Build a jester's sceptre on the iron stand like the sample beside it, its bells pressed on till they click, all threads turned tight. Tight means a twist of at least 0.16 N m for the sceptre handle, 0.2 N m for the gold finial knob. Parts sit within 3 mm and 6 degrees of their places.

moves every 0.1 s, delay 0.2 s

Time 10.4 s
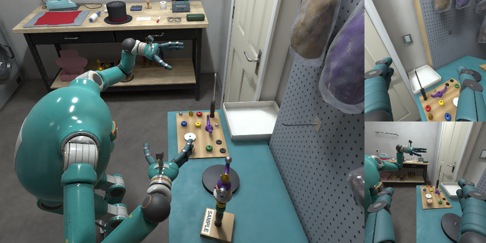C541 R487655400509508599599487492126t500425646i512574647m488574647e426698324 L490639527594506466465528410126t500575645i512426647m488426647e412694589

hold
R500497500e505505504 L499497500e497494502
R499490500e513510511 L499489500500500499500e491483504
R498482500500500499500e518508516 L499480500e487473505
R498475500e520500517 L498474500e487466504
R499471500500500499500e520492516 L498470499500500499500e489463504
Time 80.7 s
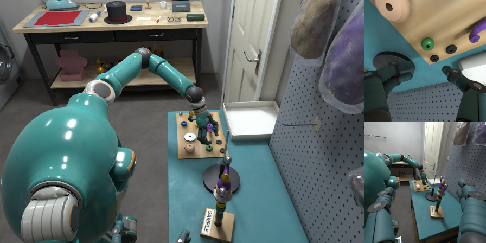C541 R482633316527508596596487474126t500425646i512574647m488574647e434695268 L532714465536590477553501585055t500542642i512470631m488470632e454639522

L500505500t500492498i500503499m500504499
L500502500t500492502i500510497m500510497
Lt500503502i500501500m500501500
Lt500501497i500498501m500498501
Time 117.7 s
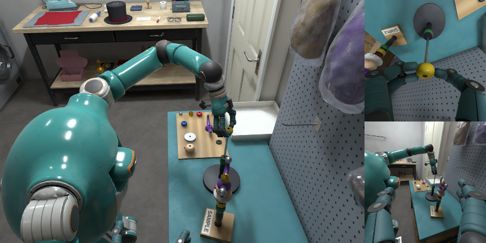C541 R482633316527508596596487474126t500425646i512574647m488574647e434695268 L540662423532592475553505584027t500524630i512479631m488481631e481621499

L500509500
L500522500
L500533499
L500539499e502514502
L500540499
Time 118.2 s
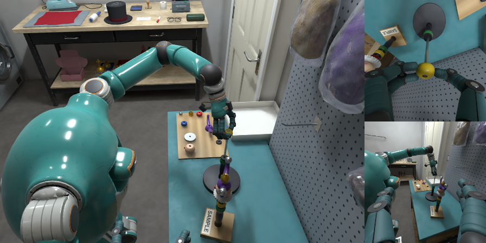C541 R482633316527508596596487474126t500425646i512574647m488574647e434695268 L540667423532592475553504584027t500524630i512479631m488481631e481623500

L500540499
L500537499
L500530499i500504498m500501500
L500523499t500497499i500503498
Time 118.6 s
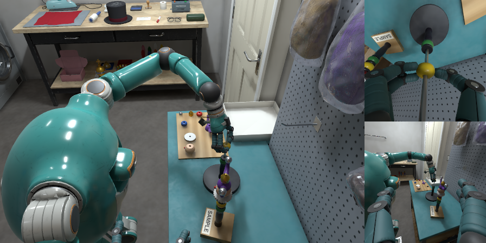C541 R482633316527508596596487474126t500425646i512574647m488574647e435695268 L541684422532592475553505584027t500524630i512480630m488481631e482630500

L500514499t500499500i500501500m500501500
L500507499t500501500i500499500m500499500
Lt500502500i500498501m500497500
L500501499501499500500t500503500i500496500m500496500
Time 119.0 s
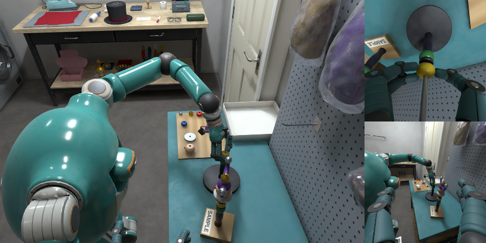C541 R482633316527508596596487474126t500425646i512574647m488574647e435695268 L541694422532592475553505584027t500525630i512480630m488481631e483635501

Lt500504500i500495500m500495500
L500500500500500500500t500506500i500494500m500492500
Lt500504500i500495500
Lt500501500
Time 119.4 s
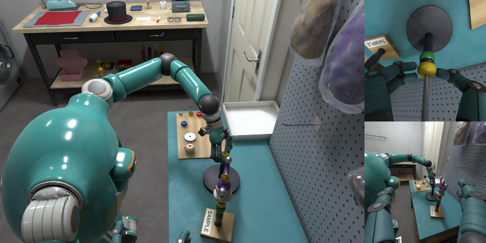C541 R482633316527508596596487474126t500425646i512574647m488574647e434695268 L541695422532592476553504585034t500528630i512476630m488478631e483635500

Lt500499500
Lt500498500
L499499501
L497498503
L491496506
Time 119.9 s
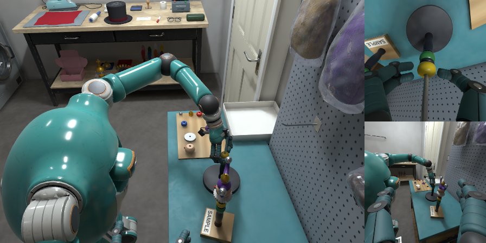C541 R482633316527508596596487474126t500425646i512574647m488574647e435695268 L541695422532592475553504585042t500530630i512472631m488471631e483635500

L483493510
L482492516501500501500
L488494523502500503500
L497497533504500505500t500498499i500501499m500501499e485490512
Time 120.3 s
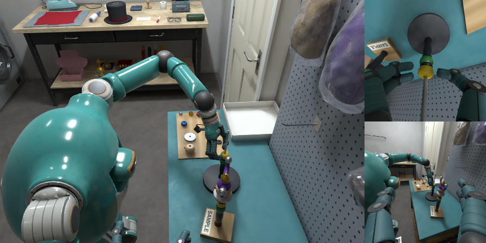C541 R482633316527508596596487474126t500425646i512574647m488574647e435695268 L536692426532592476553504585041t500530630i512471631m488471631e480634504

L506500544505500508500t500496499i500503499m500503499e487491510
L512506552507500510500t500499500i500501500m500501500
L514516557508500511500t500498500i500502500m500502500
L515523557508500510500t500501501i500500501m500500501
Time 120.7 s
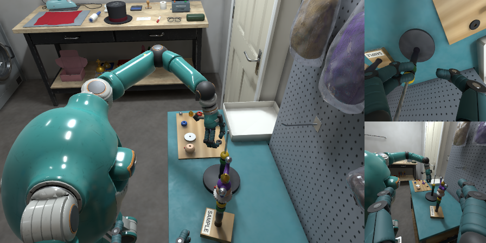C541 R482633316527508596596487474126t500425646i512574647m488574647e434695268 L536691442524595482553503585038t500527629i512473630m488473630e474630509

L514531557508500510500t500501500
L512537552507500509500
L510539542506500508500
L508536531505500506500
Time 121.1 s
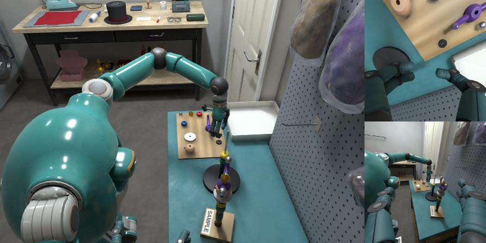C541 R482633316527508596596487474126t500425646i512574647m488574647e434695268 L542703467508599493552502585038t500528630i512473631m488473631e473633510

L505529517504500502500
L502521508502500500500
L501512503501500500500
L500506500
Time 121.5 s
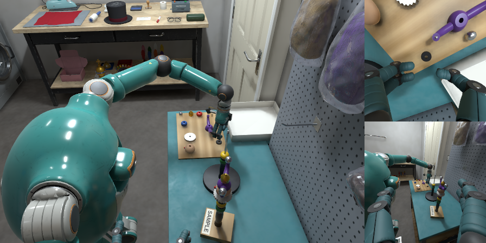C541 R482633316527508596596487474126t500425646i512574647m488574647e434695268 L544717478501600499552500585038t500528629i512473631m488473631e476641507

hold
hold
hold
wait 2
L500501500
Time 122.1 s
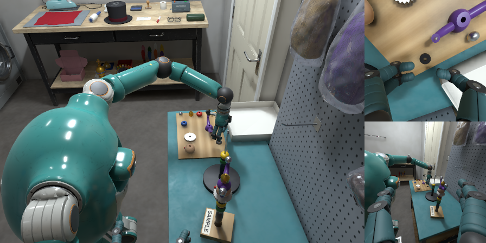C541 R482633316527508596596487474126t500425646i512574647m488574647e434695268 L544720479501600499552500585038t500528629i512473631m488473631e477642507

L500505501
L499513501
L499521501
L499524501
L499523501e503508496
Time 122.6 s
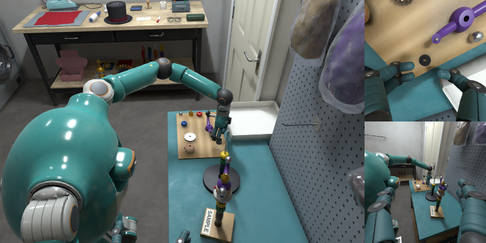C541 R482633316527508596596487474126t500425646i512574647m488574647e434695268 L544723479501600499552500585038t500528629i512473631m488473631e477644506

L499518501
L500511500
L500507500
hold
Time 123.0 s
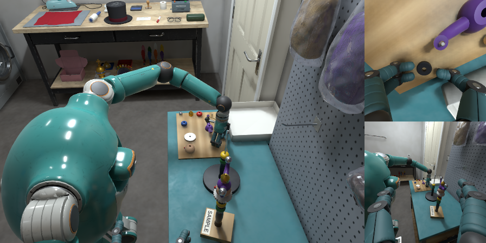C541 R482633316527508596596487474126t500425646i512574647m488574647e434695268 L544732479501600499552500585038t500528629i512473631m488473631e478647505

L500501500
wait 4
Lt500495500i500505500m500505500
hold
Lt500495500m500505500
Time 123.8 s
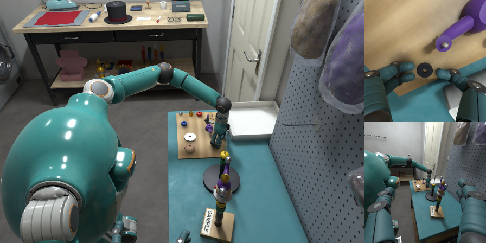C541 R482633316527508596596487474126t500425646i512574647m488574647e434695268 L544733479501600499552500585038t500528629i512473630m488473631e478648505

Li500505500m500505500
L500501501t500498500i500505500m500505500
Lt500498500m500505500
L500502500t500497500i500505500m500505500
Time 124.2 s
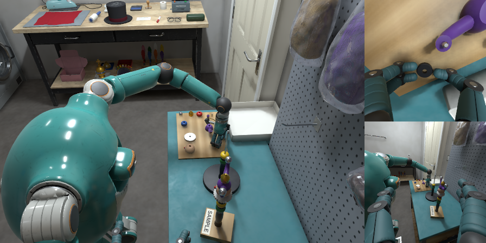C541 R482633316527508596596487474126t500425646i512574647m488574647e434695268 L544733479501600499552500585027t500523629i512479630m488479630e478648505

Lt500501500i500500501m500505500
Li500499500m500505500
Lt500499499i500501499m500500499
Lt500497499m500500499
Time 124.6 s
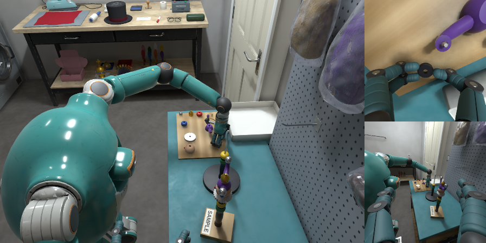C541 R482633316527508596596487474126t500425646i512574647m488574647e434695268 L544733479501600499552500585023t500523629i512482630m488483631e478648505

L500501501i500502500
Lt500496500m500501500
Lm500502500
hold
L500501500
hold
L500500500
L500498500
L500490500
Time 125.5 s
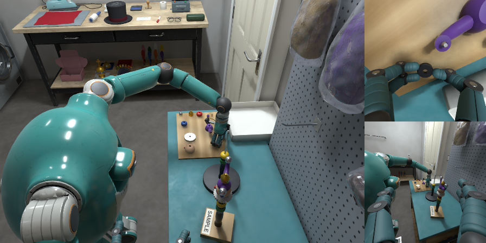C541 R482633316527508596596487474126t500425646i512574647m488574647e434695268 L544733479501600499552500585022t500521629i512481630m488483631e478648505

L500478500t500498499i500503499
L500467497
L499458493
L499451486
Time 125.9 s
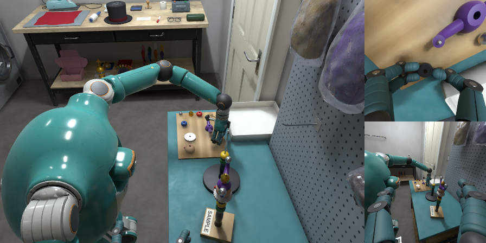C541 R482633316527508596596487474126t500425646i512574647m488574647e434695268 L544727479501600500552500585022t500521630i512482631m488483631e477646506

L499447478
L498448470
L498448464
L498448461
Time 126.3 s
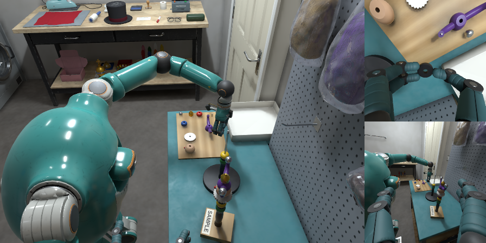C541 R482633316527508596596487474126t500425646i512574647m488574647e434695268 L543705472501600500552500585022t500522630i512482631m488483631e477636507

L499447460
L498447460
L498447461499501501500e513474478
L498448461
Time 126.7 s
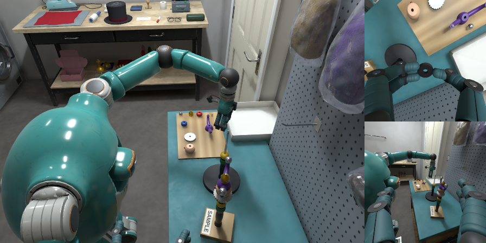C541 R482633316527508596596487474126t500425646i512574647m488574647e434695268 L542682455501600500552500585022t500522630i512482631m488483631e481627501

L498450461
L498454461500500500500
L498462464
L499472469
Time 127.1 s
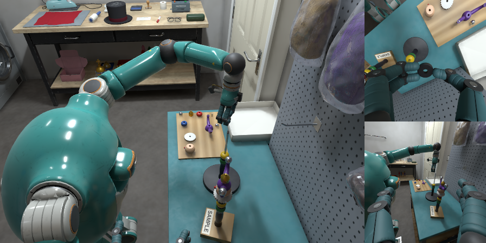C541 R482633316527508596596487474126t500425646i512574647m488574647e434695268 L541659438501600499553500585022t500522630i512482631m488483631e486616491

L499484476
L499495483
L500504490
L500508496
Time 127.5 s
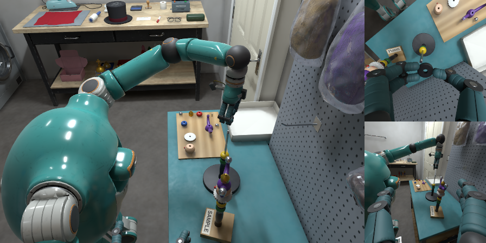C541 R482633316527508596596487474126t500425646i512574647m488574647e434695268 L540649426501600499553500585022t500522630i512482631m488483631e490610480

L500509499
L500506500
hold
hold
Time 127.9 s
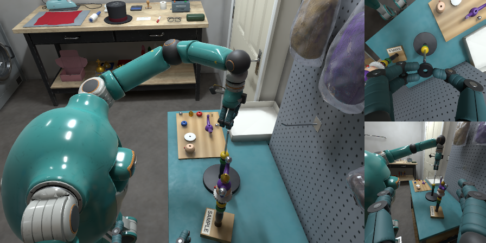C541 R482633316527508596596487474126t500425646i512574647m488574647e434695268 L540652424501600499553500585022t500522630i512482631m488483631e491611479

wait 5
L500504500
L500508499501500500500
L500513499502500501500
L501516499502500501500
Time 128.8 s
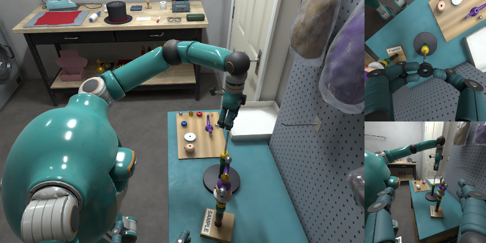C541 R482633316527508596596487474126t500425646i512574647m488574647e434695268 L540653424501600499553500585022t500522630i512482631m488483631e491612479

L501513499502500501500
L500507499
L500503499
hold
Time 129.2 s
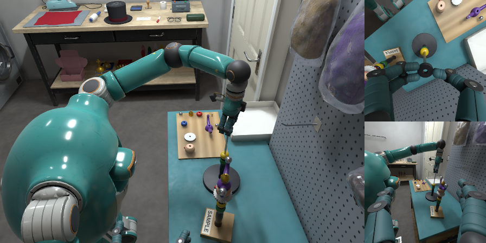C541 R482633316527508596596487474126t500425646i512574647m488574647e434695268 L540659423499600502553498585022t500522630i512482631m488483631e492614478

hold
hold
L499502501
L499504501
L499505501
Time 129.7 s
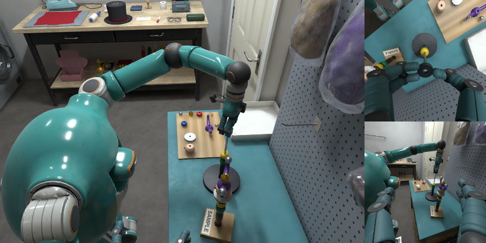C541 R482633316527508596596487474126t500425646i512574647m488574647e434695268 L540660423499600502553498585022t500522630i512482631m488483631e493614478

L500504500
L500504500
L500505500
L500505500
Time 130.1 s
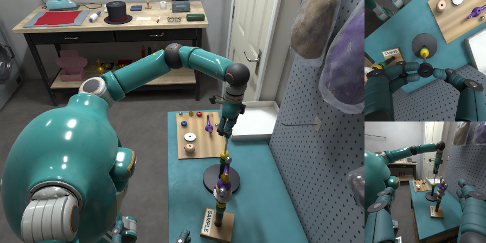C541 R482633316527508596596487474126t500425646i512574647m488574647e434695268 L540661423499600502553498585022t500522630i512482631m488483631e492615479

L500504500
hold
hold
hold
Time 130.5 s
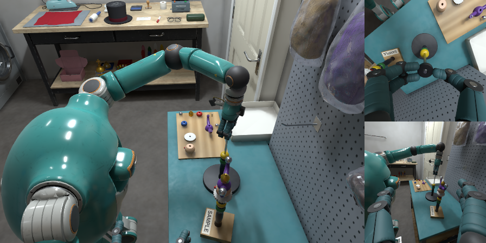C541 R482633316527508596596487474126t500425646i512574647m488574647e434695268 L540663423499600502553498585022t500522630i512482631m488483631e493616479

L500501500499500498500
L500502500497500495500
L500504501493500490500
L499506501490500485500
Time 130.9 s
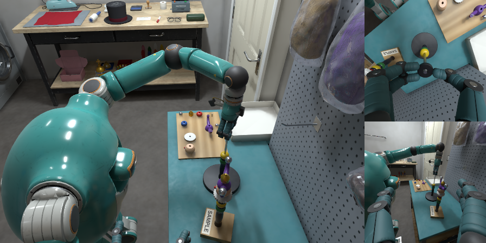C541 R482633316527508596596487474126t500425646i512574647m488574647e434695268 L540664423502600501553498585022t500522630i512482631m488483631e492616480

L499509501489500483500
L499513501489500484500
L499522500491500487500
L500531500493500491500
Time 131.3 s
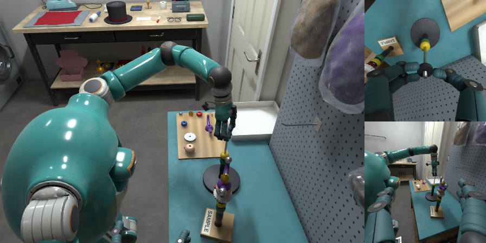C541 R482633316527508596596487474126t500425646i512574647m488574647e434695268 L540667423523596487553499585022t500522630i512482630m488483631e487619491

L500536500496500495500
L500535500
L500530499t500497499i500503499m500503499e502511500
L500525499t500498499i500502499m500502499
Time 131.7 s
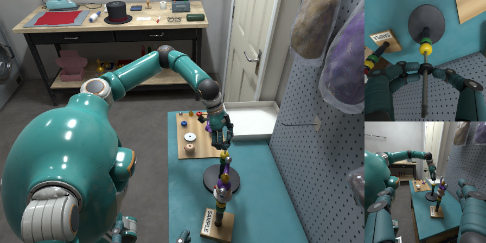C541 R482633316527508596596487474126t500425646i512574647m488574647e434695268 L540680423534592479553500585021t500521629i512482630m488484631e482626500

L500517499t500499500i500501500m500501500
L500510500t500501500i500499500m500498500
L500504500t500502500i500497500m500497500
Lt500504500i500496500m500495500
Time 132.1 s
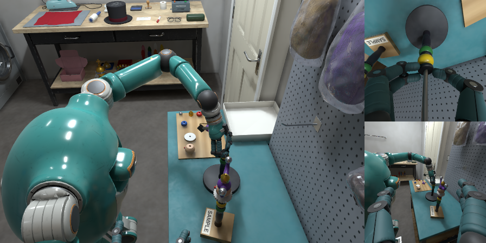C541 R482633316527508596596487474126t500425646i512574647m488574647e434695268 L540689423534592479553500585021t500521630i512483630m488484630e483631500

Lt500505500i500495500m500495500
Lt500507500i500491500m500490500
Lm500491500
Lt500503500
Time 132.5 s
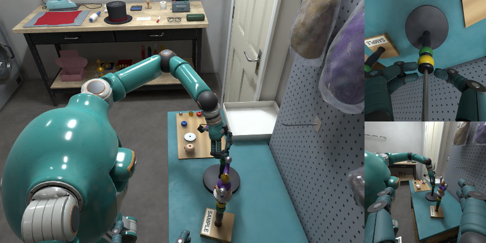C541 R482633316527508596596487474126t500425646i512574647m488574647e434695268 L540690423534592479553500585030t500526630i512478630m488480631e483631500

hold
hold
L498499501
L494498503
L487495508
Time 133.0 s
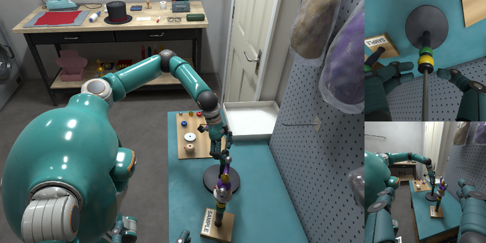C541 R482633316527508596596487474126t500425646i512574647m488574647e434695268 L540690423534592479553500585041t500530630i512472630m488472631e483631500

L481492514
L481492521500499500500
L485495528500498500500m500501500
L490498539500497500500
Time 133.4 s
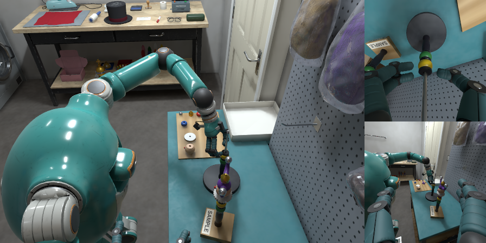C541 R482633316527508596596487474126t500425646i512574647m488574647e434695268 L535688426534591479553500585041t500530630i512472630m488471631e479630504

L494499549500495500500e463492526
L495500557500494500500e458490525
L494501560500494500500e455489523
L494501561500494500500
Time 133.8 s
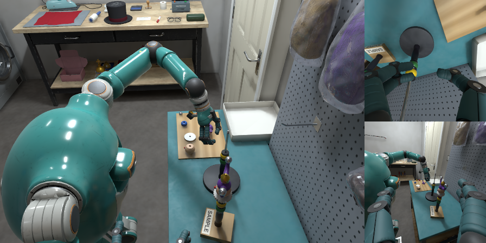C541 R482633316527508596596487474126t500425646i512574647m488574647e434695268 L531686443536591480548500588041t500530630i512472630m488472631e466627514

L494501562500494500500
L494500561500494499500
L494501562500494499500
L494504561500494500500
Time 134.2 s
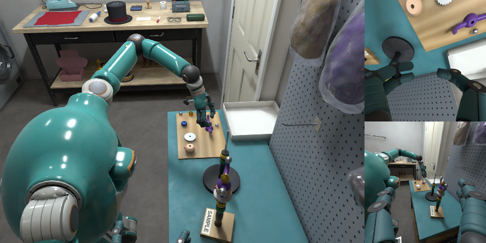C541 R482633316527508596596487474126t500425646i512574647m488574647e434695268 L529687469538591483540500592041t500530630i512472630m488472631e447623523

L494509561500493500500
L494518561500493499500
L494526561500494499500
L495534559500494500500
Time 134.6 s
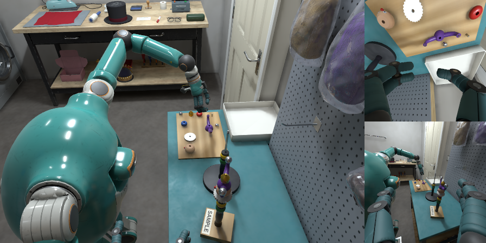C541 R482633316527508596596487474126t500425646i512574647m488574647e434695268 L526688496540591486531501595041t500530630i512472630m488472631e433620526

L495539556500494500500
L496540546500495499500
L497537535501496499500
L498531521
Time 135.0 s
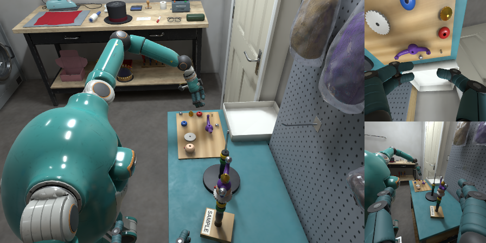C541 R482633316527508596596487474126t500425646i512574647m488574647e434695268 L524703522541591489522501597041t500530630i512472630m488472631e431622527

L499523510
Re500500499 L499514504e506503499
L500507500
L501502499
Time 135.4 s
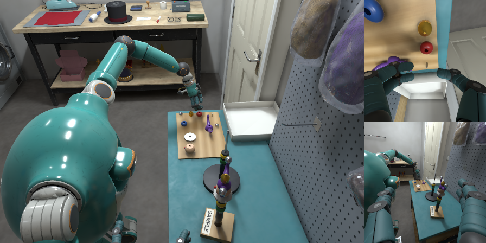C541 R482633316527508596596487474126t500425646i512574647m488574647e434695268 L524716532542590491519501598041t500530630i512472630m488472631e434627527

hold
hold
hold
hold
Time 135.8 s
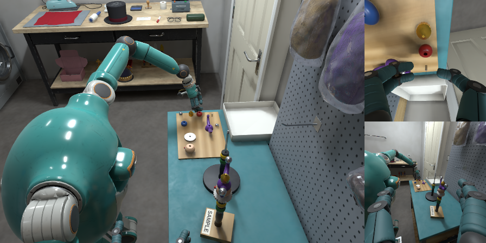C541 R482633316527508596596487474126t500425646i512574647m488574647e434695268 L524718533542590491519500598041t500530630i512472630m488472631e435627527

L500502500
L499506500
L499514500
L499521500
L498524501
